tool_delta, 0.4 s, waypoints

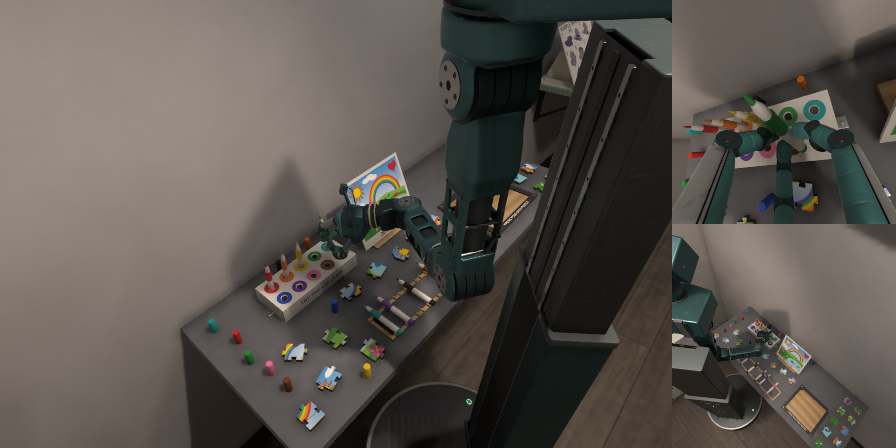R -67 750 835, -61 74 30, 79 61 10, 13, tips 0 -13 151, 17 10 153, -10 6 151. Base. Camera 873, -4 64 77, 100 7 0

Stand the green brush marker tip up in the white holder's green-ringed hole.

R506472539537516489487t500506497i484493491m509499496 B500500500
